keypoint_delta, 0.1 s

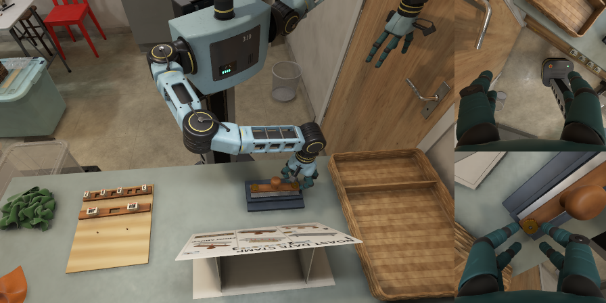R 207 782 465, 0 100 0, -84 0 55, 32, tips 19 -24 131, 19 24 131, -19 23 131, -19 -23 131. L 507 516 778, 0 100 0, -84 0 -55, 112, tips 19 66 131, 19 -66 131, -19 -66 131, -19 66 131. Base. Camera 863, -4 80 60, 100 5 0

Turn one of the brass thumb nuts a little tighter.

R500496500504500497497500502t500500500i500500500m500501500r500498500 L500500500500501500500500500 B500500500
